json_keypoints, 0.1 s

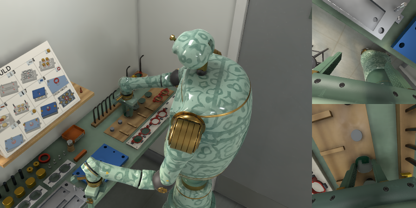R 452 -357 851, 0 -1 -100, 94 -34 1, 38. L 387 263 910, 0 0 -100, 0 -100 0, 110. Base. Camera -93 1138 2321, 18 -73 -66, -97 -26 1
{"right": {"points": [451.6, -355.9, 971.0, 424.7, -347.2, 850.9, 479.0, -366.8, 851.2]}, "left": {"points": [386.9, 263.3, 1030.1, 386.7, 198.2, 910.2, 386.7, 328.2, 910.1]}, "base": [0.0, 0.0, 0.000]}

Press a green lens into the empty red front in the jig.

{"right": {"points": [450.6, -355.8, 975.5, 426.6, -348.0, 855.3, 475.4, -365.7, 855.7]}, "left": {"points": [386.9, 263.3, 1030.1, 386.7, 198.2, 910.1, 386.8, 328.2, 910.1]}, "base": [-0.1, -0.2, 0.000]}
